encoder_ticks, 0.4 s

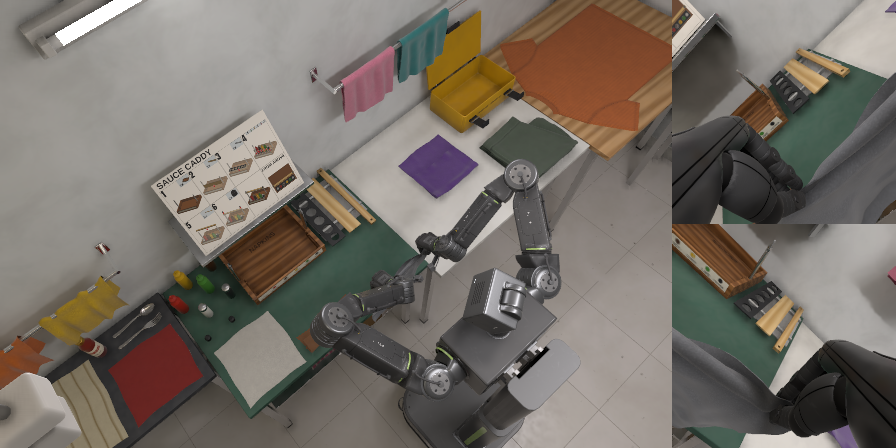R joints 120 37 -127 140 51 -70 112, 419 -106 238, 3 0 -100, 100 1 3, 0, tips 10 35 104, 15 41 105, 2 40 106, -10 38 103, -23 40 91. L joints 119 28 -127 137 52 -70 119, 419 73 230, 3 0 -100, -100 0 -3, 0, tips 13 -26 104, 18 -37 104, 3 -37 105, -11 -38 103, -23 -40 92. Torso joints 779. Base. Camera -64 469 1821, 43 -23 -87, -63 -77 -10
3415,2464,599,3636,2626,1253,3324,0,10,35,104,15,41,105,2,40,106,-10,38,103,-23,40,91,3405,2363,607,3601,2645,1250,3399,0,13,-26,104,18,-37,104,3,-37,105,-11,-38,103,-23,-40,92,779,0,0,2048

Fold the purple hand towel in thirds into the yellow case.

3348,2445,583,3514,2589,1316,3275,0,14,51,98,16,31,101,4,34,103,-10,39,103,-23,41,92,3342,2351,583,3480,2610,1312,3340,0,14,-40,100,16,-30,101,4,-34,103,-11,-39,103,-23,-40,92,779,0,0,2048
